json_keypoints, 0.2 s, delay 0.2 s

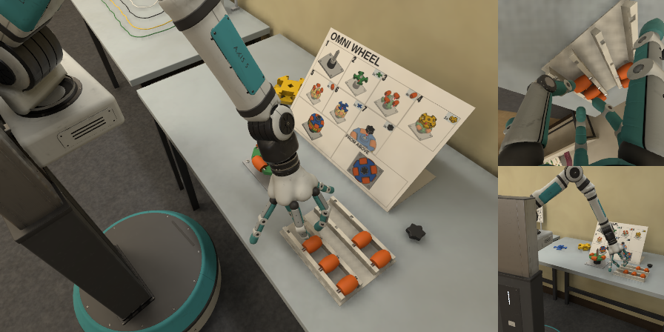R 323 -530 75, -4 -46 -89, -16 -87 46, 40, tips 0 -28 147, 111 -36 131, 16 23 146, -17 23 146, -113 -36 129. Base. Camera 16 -723 711, 40 49 -77, 73 -68 -5
{"arm": {"points": [327.3, -474.6, 180.8, 327.3, -504.1, 60.7, 317.7, -556.4, 88.5], "thumb": [0.0, -27.8, 146.6], "index": [110.6, -35.9, 131.2], "middle": [16.1, 22.9, 146.3], "ring": [-16.7, 22.8, 146.5], "little": [-112.6, -36.2, 129.2]}, "base": [0.0, 0.0, 0.000]}

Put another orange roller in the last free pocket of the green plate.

{"arm": {"points": [327.4, -476.7, 169.7, 327.3, -510.8, 50.8, 317.6, -562.3, 80.8], "thumb": [0.0, -27.8, 146.5], "index": [113.4, -36.8, 128.4], "middle": [16.0, 22.9, 146.4], "ring": [-17.0, 22.3, 146.3], "little": [-112.7, -36.3, 129.1]}}
